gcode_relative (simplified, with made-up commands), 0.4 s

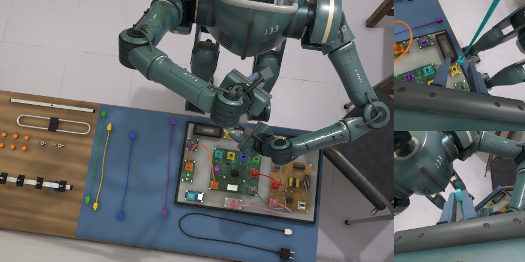R 317 27 482, -62 36 -70, 50 87 0, 13. L 376 16 137, -37 -60 -71, -84 54 -2, 34. Base. Camera 666 -87 1420, -21 -2 -98, -14 99 1

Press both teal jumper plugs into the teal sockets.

T1 G91 G1 X0.0 Y0.0 Z0.0 A0.0 B0.0 C0.0 S0.0
T2 G91 G1 X-6.8 Y-10.8 Z-13.0
